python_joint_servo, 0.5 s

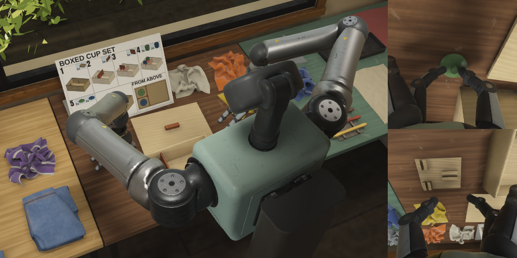R joints 107 60 -124 127 -69 -5 70, 402 -297 175, 0 1 -100, 12 99 1, 57, tips 0 -38 145, 23 103 129, 0 37 147, -23 102 129. L joints 84 16 -122 71 -56 4 -129, 580 135 33, 1 0 -100, -12 -99 0, 22, tips 0 21 145, 23 -103 129, 0 -19 147, -23 -103 129. Torso joints 795. Base. Camera -416 562 1554, 50 -38 -78, -55 -84 5
right.servo_j([1.866, 1.050, -2.171, 2.209, -1.200, -0.086, 1.216])
right.gripper.move(0.057)
right.move_thumb(0.000, -0.038, 0.145)
right.move_index(0.023, 0.103, 0.129)
right.move_middle(0.000, 0.037, 0.147)
right.move_ring(-0.023, 0.102, 0.129)
left.servo_j([1.465, 0.287, -2.121, 1.241, -0.978, 0.074, -2.253])
left.gripper.move(0.022)
left.move_thumb(0.000, 0.021, 0.145)
left.move_index(0.023, -0.103, 0.129)
left.move_middle(0.000, -0.019, 0.147)
left.move_ring(-0.023, -0.103, 0.129)
torso.move(0.795)
base.move(0.000, 0.000, 0.000)

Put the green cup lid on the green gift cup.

left.servo_j([1.461, 0.284, -2.122, 1.237, -0.974, 0.071, -2.254])
left.gripper.move(0.012)
left.move_thumb(0.000, 0.015, 0.145)
left.move_middle(0.000, -0.014, 0.147)
